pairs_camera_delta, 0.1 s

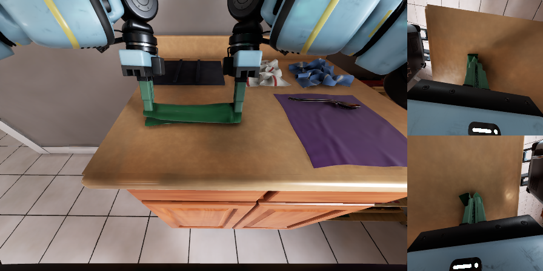R 89 -75 357, -1 90 43, -3 43 -90, 3. L -145 -80 362, -4 90 43, 4 -43 90, 4. Base. Head 0 49. Camera 1160, 0 -66 -75

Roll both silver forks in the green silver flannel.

R: position x=+0 y=-5 z=+7 rotation rx=+6.2 ry=+0.0 rz=+0.0 grip=+2 | L: position x=-1 y=-5 z=+7 rotation rx=+6.2 ry=+0.0 rz=+0.0 grip=+1 | base forward=+0 left=+0 turn_left=+0.0 | head pan=+0.1 tilt=+0.0
